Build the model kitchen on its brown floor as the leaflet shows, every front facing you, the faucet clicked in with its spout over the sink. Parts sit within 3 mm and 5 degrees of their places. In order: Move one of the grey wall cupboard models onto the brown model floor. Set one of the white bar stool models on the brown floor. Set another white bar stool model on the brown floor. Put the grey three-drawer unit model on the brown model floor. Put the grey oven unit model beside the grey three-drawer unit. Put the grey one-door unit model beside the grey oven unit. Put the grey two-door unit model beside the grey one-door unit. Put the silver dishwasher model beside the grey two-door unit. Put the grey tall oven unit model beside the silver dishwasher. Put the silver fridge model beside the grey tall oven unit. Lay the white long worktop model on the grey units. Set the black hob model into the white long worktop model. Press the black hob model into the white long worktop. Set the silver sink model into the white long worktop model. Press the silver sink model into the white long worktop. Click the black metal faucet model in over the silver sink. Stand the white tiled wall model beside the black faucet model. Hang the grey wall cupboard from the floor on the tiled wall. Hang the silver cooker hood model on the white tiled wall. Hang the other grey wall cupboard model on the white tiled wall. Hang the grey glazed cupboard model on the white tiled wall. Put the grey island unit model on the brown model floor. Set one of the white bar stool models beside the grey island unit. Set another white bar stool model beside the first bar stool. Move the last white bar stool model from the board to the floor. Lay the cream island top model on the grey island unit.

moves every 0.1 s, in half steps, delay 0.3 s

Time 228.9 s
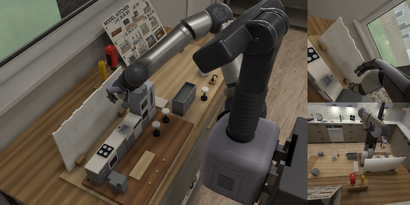C543 R464680442509598519412499547027t513520605i520559606m505559605r492534556e545610456

B485447500
B484441500
B483437500
B482434500
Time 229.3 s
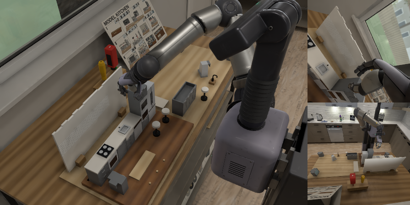C543 R474680453509598519412499547027t513520605i520559606m505559605r492534556e555610467

B481431500
B481430500
B481431500
B482433500
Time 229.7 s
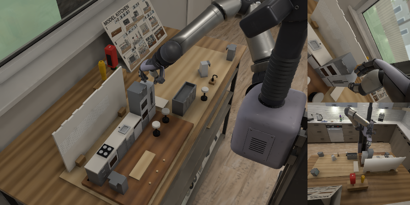C543 R495680476509598519412499547027t513520605i520559606m505559605r492534556e578610492

B483436500
B484441500
B485447500
B487455500
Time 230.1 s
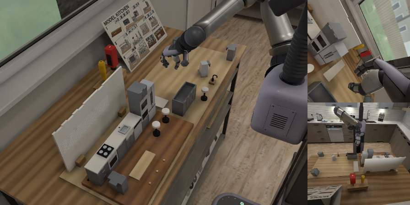C543 R516680497509598519412498547027t513520605i520559606m505559605r492534556e598610513

B490463500
B492471500
B495480500
B497490500
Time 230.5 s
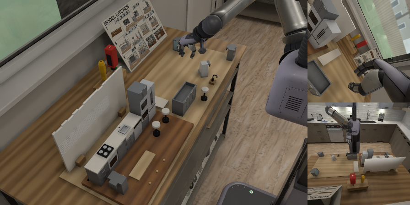C543 R530680512508598519412498547027t513520605i520559606m505559605r492534556e610610524

hold
hold
hold
hold
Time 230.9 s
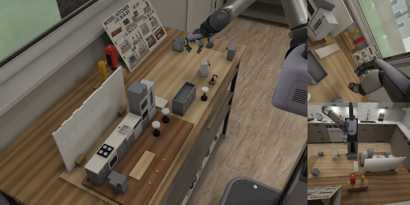C543 R536680518508598519412498547027t513520605i520559606m505559605r492534556e616610531

hold
hold
hold
R507510502497492500500
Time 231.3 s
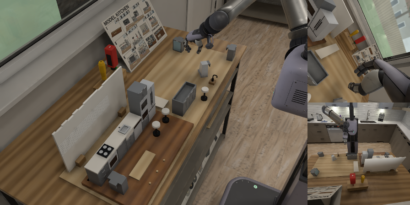C543 R536680518509598519412499547027t513520605i520559606m505559605r492534556e616610531

R516524513494480500500
R530544529490466498500
R541560539486452496500
R550574547482442494500
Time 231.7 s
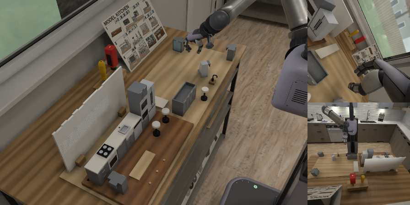C543 R536681518508598519411499545027t513520605i520559606m505559605r492534556e618612533

R554582548481436493500
R555586553481434490500e582600556
R555588553482432489500e569598544
R554588554484432487500e551590533
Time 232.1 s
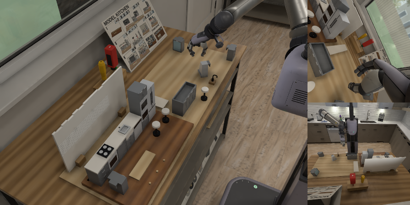C543 R542690524507599513403503522027t513520605i520559606m505559605r492534556e628620542

R554586551486432486500e529576522
R550580549487436485500e511564517
R545572543490442485500
R536558533494454487500
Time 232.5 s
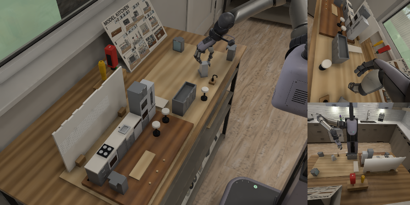C543 R552705533510599505402510482027t513520605i520559606m505559605r492534556e640636550

R527542522498466491500
R515522511499480496500
hold
hold
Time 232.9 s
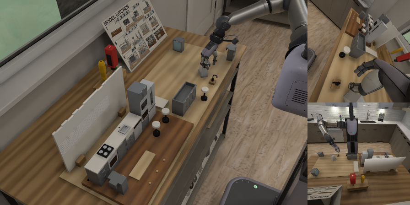C543 R561719542518598502417516447027t513520605i520559606m505559605r492534556e640646553

hold
hold
hold
hold
R506510492
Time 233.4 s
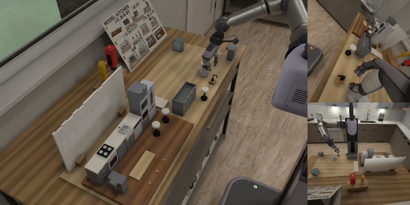C543 R562721543519598503421517442027t513520605i520559606m505559605r492534556e640647553

R511520485502502499500
R513530484
R510534487
R506538492
R503538495
R500540497
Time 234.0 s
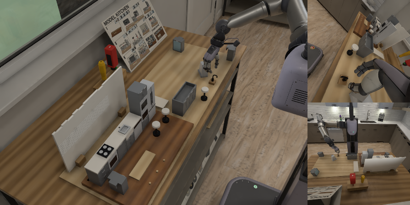C543 R564724542519598503420518442027t513520605i520559606m505559605r492534556e640647553

R499538498500502500500
R499538498
R500534497
R500524497
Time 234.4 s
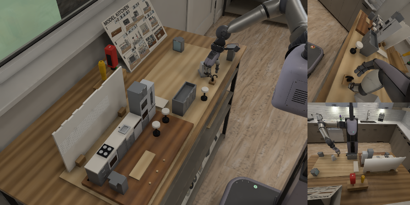C543 R565731541519598503420518442027t513520605i520559606m505559605r492534556e638649553

hold
hold
Rt500506500i500494500m500496500
Rm500495500
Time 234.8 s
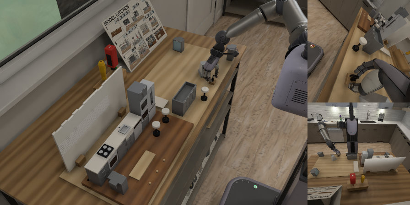C543 R565737541520598503420518443027t513520605i520559606m505559605r492534556e635650553

Rt500506500i500493500m500495500
Rt500505500i500493500m500495500
Rt500505500i500493500m500495500
Rt500505500i500493500m500495500
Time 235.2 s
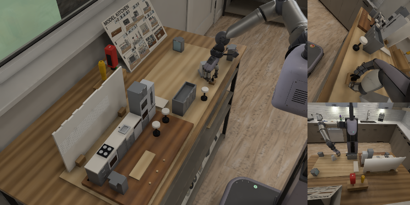C543 R565738541519598503420518443018t513524605i520554606m505556605r492534556e635650553

Rt500505500i500493500m500495500
Rt500500499i500498499m500495500
Rt500503499i500496498m500499499
Rt500508497i499495498m500498498r500500499
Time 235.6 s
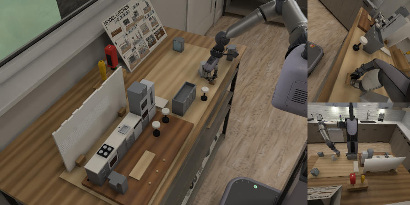C543 R565738541519598503420518443008t513528605i520548606m505550605r492534556e635650553

Rt501513496i499493498m500497498r500500497
Rt501511497i499495499
Ri498495498
Rt502509498i498495498m499495498r500500498
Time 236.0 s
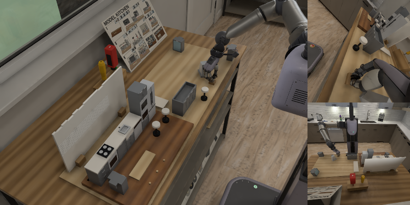C543 R565738541519598503420518443006t512529605i521546606m505549605r492534556e635650553

Rt502508498r500500498
hold
Rt502509497r500500498
hold
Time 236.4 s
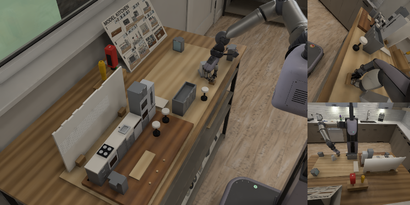C543 R565738541519598503420518443004t512531604i520545606m506549606r492534553e635650553

Rr500500498
Ri498494498m500494497r500500498
Rr500501498
Rt502510497
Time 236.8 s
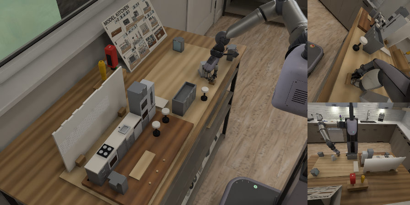C543 R565738541519598503420518443004t513531604i520545606m505549605r492534550e635650553

hold
R500488497r500501499
R499474498
R495450497
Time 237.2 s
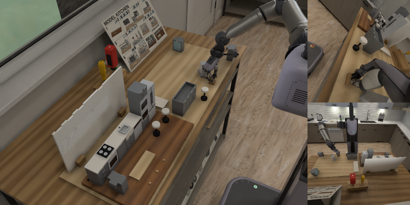C543 R565738541519598503420518443004t513531604i520545606m505549605r492535548e635650553

R486432493501498502500t501511496r500501500
R471410485500498503500i499493497m500494497
R456396479500496506500e496472495
R444382477500496506500m500493497e484464493
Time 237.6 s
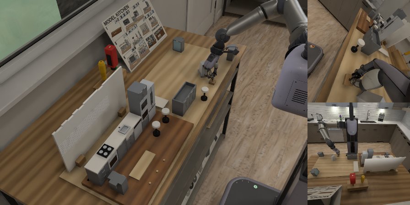C543 R564731541519598503420518443003t513531604i520545606m505549605r492536547e637648553

R437376475500496506500e477460491
R434372475500496506500e468454488
R434372472501496507500t502507498i498497499m500494497e461454486
R437376472501496507500
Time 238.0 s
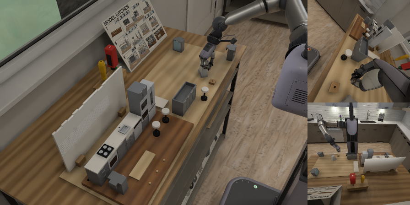C543 R556715538516599504421515441002t512531604i521543605m505549605r492536547e637644552

R438382474500496506500
R447396477500496506500
R455412481500498506500
R467434486
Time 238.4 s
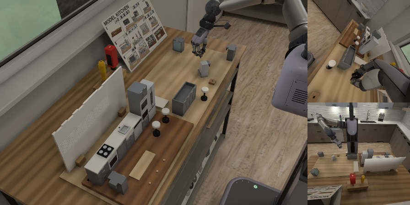C543 R545693533512599504421512439003t513531604i520544606m505549605r492536547e630636550

R477452488500498503500
R488472492t501509497i499495498
hold
hold
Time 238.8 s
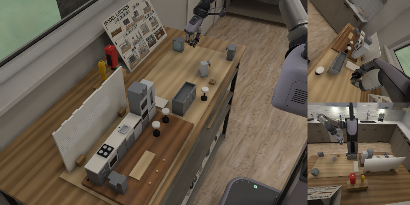C543 R537678531510599504422510438003t513531604i520545606m505549605r492536547e624629547

Rm499493497
hold
hold
hold
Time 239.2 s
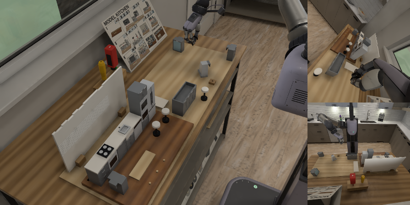C543 R536676530509600504422509438003t513531604i521544605m505549605r492536547e623628546

Rt502508498i498496499m500494497 B501502500
B502508500
B504517500
B506526500
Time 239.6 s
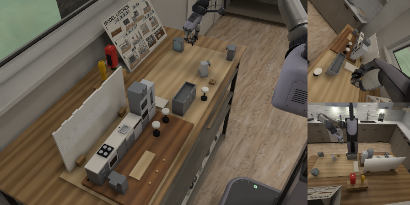C543 R536676530509600504422509438002t513531604i521544605m504549605r492536547e623628546

R495498491 B508535500
B510543501
B512550501
Rt500508497 B514556500
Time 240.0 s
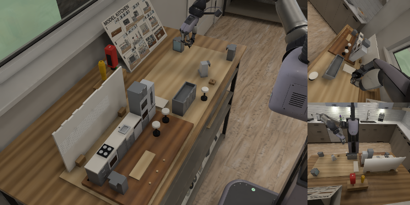C543 R531676524509600504422509438002t514531605i520544606m504549605r492536547e618628541

B515561500
B516565500
B516568501
Rt500509497i499495498m500493496 B517571501
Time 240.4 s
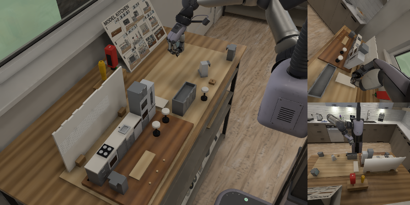C543 R516676508509600504422509438002t513531604i520544606m504549605r492536547e604628526

B517571501
B517571500
B517569500
B516566500
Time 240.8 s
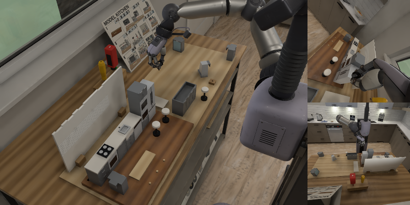C543 R496676485509600504423509437002t513531604i520544606m504549605r492536547e585628504

Rt500507498i499497499m501494497 B515561501
B513556501
B512550501
B510543500
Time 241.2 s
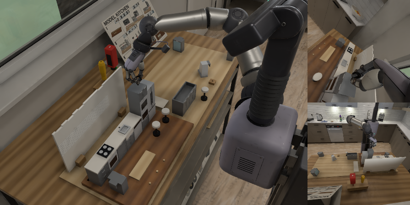C543 R476676464509599504423510437002t513531604i520543605m504549605r492536547e565628482

B509536500
B507527500
B505518500
B502509500
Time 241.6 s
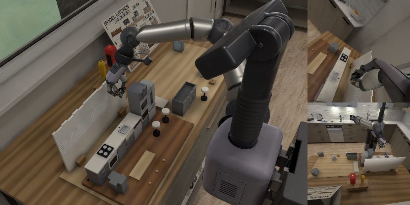C543 R462676448509599504423510437002t512531604i520543605m506549605r492536547e550628466

hold
hold
Rt502508497i499498499
hold
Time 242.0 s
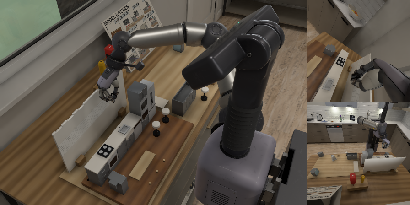C543 R458676443509599504423510437002t512531604i520543605m506550605r492536547e544628459

hold
hold
Rt502509498i499497499m499493497
hold
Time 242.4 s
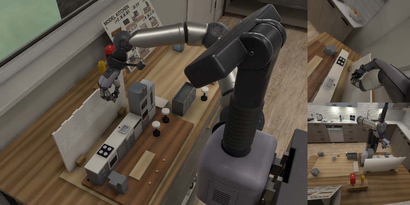C543 R458676443509600504423509437002t512531604i520543605m506550605r492536547e545628459

Rm499492496
Ri498496498
Rt501508497m500491496
hold
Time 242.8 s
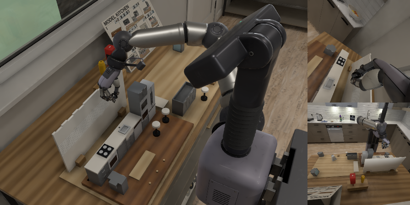C543 R458676443509600504423509437002t513532604i520544606m505550605r492536547e544628459

R500506497
R502518499t501509497i499496499m500493497
R502540499
R501562502t501510497
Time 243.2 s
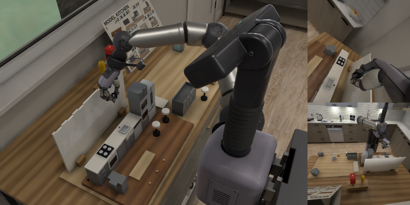C543 R458676443509600504423509437002t513532604i520544605m505549605r492536547e544628459

R503584503m500492496
R504602505500502500500
R503604503
R503598503
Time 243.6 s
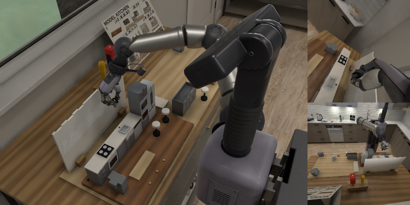C543 R458683443509600504423510437002t513532604i520544606m505549605r492536547e544630460

R503580500
R502560499498500501500
R500536497
hold
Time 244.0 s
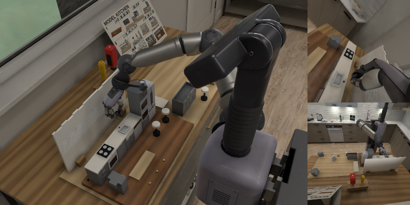C543 R459701445509599503422509438002t513532604i520544606m505549605r492536547e543635462

hold
hold
hold
hold
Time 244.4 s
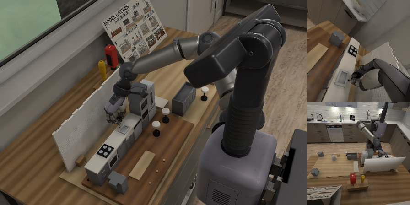C543 R459708445509600503422508438002t513532604i520544606m505549605r492536547e541638463

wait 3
R503502500494494505500
R503508503488490510500
R503512503488490510500
R501512502494494505500
R500512497
R502512496
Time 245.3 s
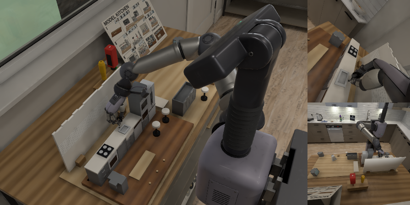C543 R459708445506600500424505435002t513532604i520544606m505549605r492536547e543641463

R500512497
R502510499
hold
hold
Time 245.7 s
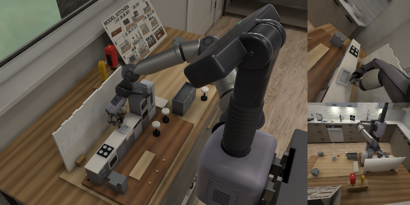C543 R459711445504600497426501433002t513532604i520544606m505549605r492536547e543643464

R500500497
hold
hold
hold
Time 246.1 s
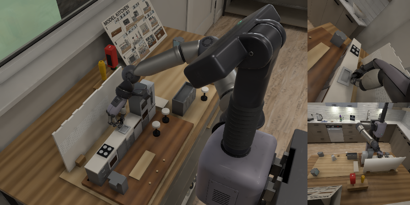C543 R459712445504600497426501433002t513532604i520544606m505550605r492536547e543644464

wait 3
R500500497
R500502497
R500506497
R500506497
R500506497
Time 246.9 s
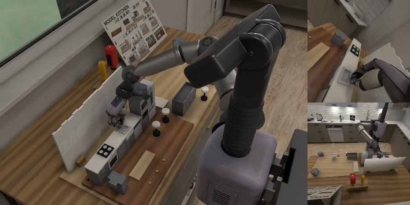C543 R459712445504600497426501433002t513532604i520544606m505550605r492536547e543644464

R502508499
R502508499
R502508499
hold
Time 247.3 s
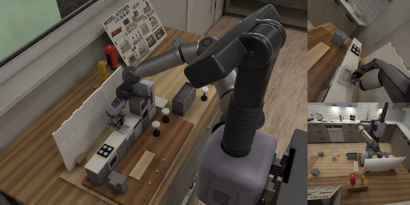C543 R459713445504600497426501433002t513532604i520543606m505549605r492536547e542644464

hold
R502502499
R502496499
R502494499e504504502
R500492497
R500492497
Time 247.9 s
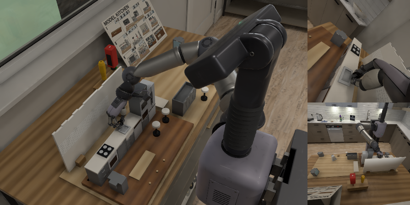C543 R459713445504600497426501433002t513532604i520543605m505550605r492536547e542644464

hold
hold
hold
hold
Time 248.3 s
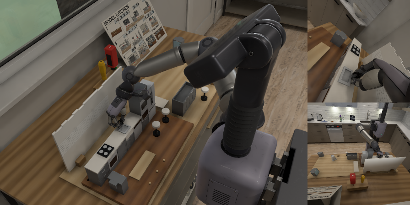C543 R459713445504600497426501433002t513532604i520543606m505550605r492536547e543645464

R500502497t501517493i498493497m499487493
R499506498m500488494
Rt500506498i499498499m500496498
Rt501499500i500502500m501501500
R500502497t500497500i500503500m500502500
Rt500496500i500504500m500504500
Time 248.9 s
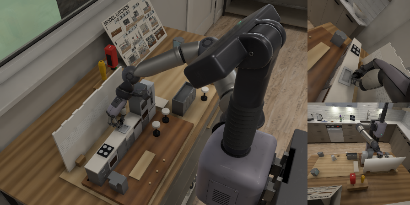C543 R459713445504600497426501433001t512532604i520543605m504549605r492536547e543645464

Rt500495500i500505500m500504500
Rt500491500i501512500m500509500r500498504
Rt500490500i501514500m500505500r500499504
Rt500491500i500509500m500501500r500499504
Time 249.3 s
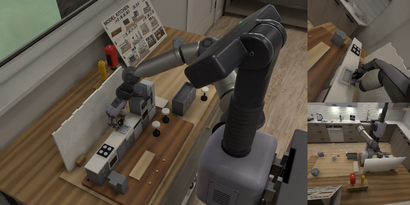C543 R459714445504600497426501433007t512530604i520546605m505552605r492536547e542645464

Rt500494500i499502500r500499504
Rr500499504
Rt500501500
Rt500503500i500499500
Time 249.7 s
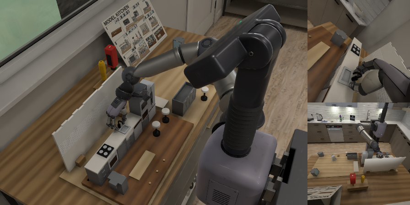C543 R459714445504600497426501433025t513521604i521559605m505559605r492535551e542645464

Rr500500501
hold
hold
R500484497t500501500
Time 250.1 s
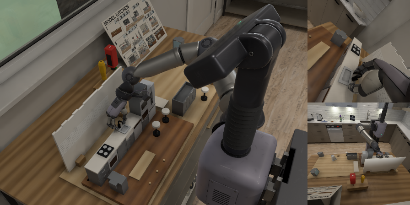C543 R459714445504600497426501433025t513519604i520557605m505557605r492534555e542645464

R500468497
R500446497
R500434497
R500438497
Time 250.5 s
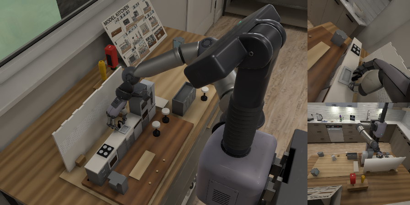C543 R459713445504600497426501433023t513521604i520557605m505557605r492534555e542645464

R500450497
R502470499
hold
hold
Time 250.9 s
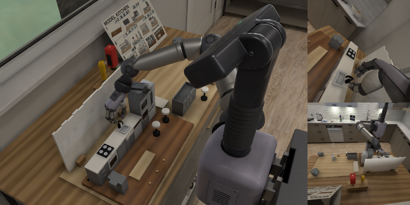C543 R459704445504600497426501433023t513521604i520557605m505557605r492534555e544641464

hold
hold
Rt500497501i500505501m501502500r500500501
Rt500487502i500515502m500510501r500498511
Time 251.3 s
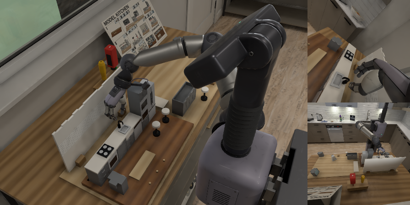C543 R459700445504600497426501433023t513521604i520557605m505557605r492534555e545639464

Rt500477501i499523501m499518502r498510535
Rt500475499i498526498m498523501r497537545
Rt500479497i498518497m498523499r497552535
Rm499516498r499543514
Rr501526500
